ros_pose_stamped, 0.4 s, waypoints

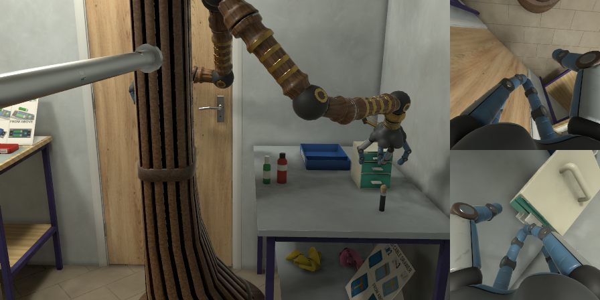R 725 -15 938, 3 42 -91, 100 -8 0, 130, tips 0 -75 179, 7 0 179, 0 75 179, -5 -1 179. L -284 537 1040, 0 0 -100, -5 -100 0, 150, tips 0 85 178, 8 0 181, 0 -85 179, -4 0 181. Base. Camera 45 -1638 1460, 4 96 -28, 100 -4 -1
right_pose: {position: {x: 0.7251, y: -0.0150, z: 0.9378}, orientation: {x: -0.719, y: -0.660, z: -0.158, w: 0.149}}
right_gripper: {position: 0.1301}
right_thumb: {thumb_x: 0.0000, thumb_y: -0.0747, thumb_z: 0.1790}
right_index: {index_x: 0.0071, index_y: 0.0001, index_z: 0.1789}
right_middle: {middle_x: -0.0002, middle_y: 0.0750, middle_z: 0.1790}
right_ring: {ring_x: -0.0049, ring_y: -0.0011, ring_z: 0.1794}
left_pose: {position: {x: -0.2839, y: 0.5369, z: 1.0400}, orientation: {x: -1.000, y: 0.025, z: 0.001, w: 0.001}}
left_gripper: {position: 0.1501}
left_thumb: {thumb_x: 0.0000, thumb_y: 0.0847, thumb_z: 0.1785}
left_index: {index_x: 0.0077, index_y: 0.0000, index_z: 0.1815}
left_middle: {middle_x: 0.0003, middle_y: -0.0850, middle_z: 0.1787}
left_ring: {ring_x: -0.0044, ring_y: 0.0000, ring_z: 0.1811}
base: {forward: 0.0000, left: 0.0000, turn_left: 0.000}

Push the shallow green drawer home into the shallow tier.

right_pose: {position: {x: 0.7202, y: -0.0480, z: 0.9423}, orientation: {x: -0.719, y: -0.661, z: -0.156, w: 0.145}}
right_gripper: {position: 0.1135}
right_thumb: {thumb_x: 0.0000, thumb_y: -0.0690, thumb_z: 0.1793}
right_index: {index_x: 0.0681, index_y: 0.0001, index_z: 0.1818}
right_middle: {middle_x: -0.0002, middle_y: 0.0688, middle_z: 0.1792}
right_ring: {ring_x: -0.0687, ring_y: 0.0000, ring_z: 0.1798}
left_pose: {position: {x: -0.2839, y: 0.5376, z: 1.0397}, orientation: {x: -1.000, y: 0.025, z: 0.001, w: 0.001}}
left_gripper: {position: 0.1497}
left_thumb: {thumb_x: 0.0000, thumb_y: 0.0855, thumb_z: 0.1784}
left_index: {index_x: -0.0443, index_y: 0.0000, index_z: 0.1348}
left_middle: {middle_x: 0.0003, middle_y: -0.0847, middle_z: 0.1787}
left_ring: {ring_x: 0.0465, ring_y: 0.0000, ring_z: 0.1354}
base: {forward: 0.0000, left: 0.0001, turn_left: 0.000}
